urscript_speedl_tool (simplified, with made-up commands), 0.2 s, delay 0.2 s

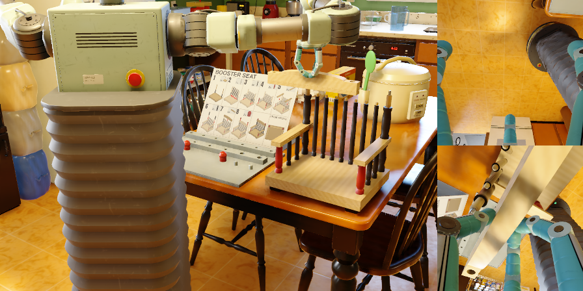R 294 352 1531, 1 100 3, -58 3 -81, 18, tips 0 -28 147, 7 9 142, -6 9 142. L -517 248 1739, 0 100 0, 100 0 -2, 142, tips 0 82 147, 71 -41 147, -71 -41 147. Base. Camera 712, -1 36 93, 100 2 0

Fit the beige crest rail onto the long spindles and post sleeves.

right: speedl(in_tool([0.149, -0.065, -0.024, 0.01, -0.01, 0.03]), a=5)
right: rq_move(249)
right: set_thumb([0.000, 0.000, 0.000])
right: set_index([0.000, 0.000, 0.000])
right: set_middle([0.000, 0.000, 0.000])
left: speedl(in_tool([0.000, 0.000, 0.000, 0.00, 0.00, 0.00]), a=5)
left: rq_move(0)
left: set_thumb([0.000, 0.000, 0.000])
left: set_index([0.000, 0.000, 0.000])
left: set_middle([0.000, 0.000, 0.000])
set_base([0.000, 0.000, 0.00])
